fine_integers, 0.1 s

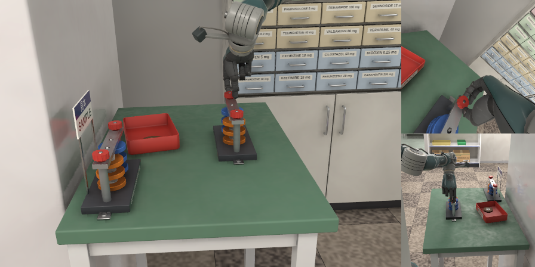R 495 -101 116, -2 -2 -100, 20 -98 1, 13, tips 11 32 123, 23 64 125, 6 56 123, -10 42 56, -22 41 51. Camera 452 920 406, 12 -92 -37, -99 -12 -3
49499,-10053,11597,31127,3098,-410,1320,1115,3178,12303,2298,6432,12486,558,5563,12266,-990,4237,5590,-2177,4137,5126

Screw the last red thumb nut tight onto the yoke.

49821,-10038,11562,31159,3099,-339,10,2060,4415,11982,2199,5561,12289,612,5403,12261,-1031,4350,5580,-2143,4137,5127
